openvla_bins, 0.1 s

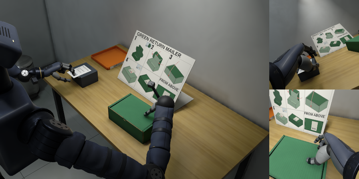R 83 102 1303, -52 44 73, 69 -29 66, 44, tips 18 6 124, 15 88 126, 7 43 75, -10 40 66, -22 39 60. L -334 -67 1453, 70 44 56, -56 83 6, 26, tips 15 -26 125, 24 -67 125, 7 -67 126, -10 -40 66, -21 -39 60. Base. Camera 963, 1 -79 -61

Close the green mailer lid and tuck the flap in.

128 128 128 128 128 128 118 128 128 128 128 128 128 128 128 128 128 128 128 128 128 128 116 125 140 129 123 128 69 128 128 128 128 128 128 128 128 128 128 128 128 128 128 128 128 128 128
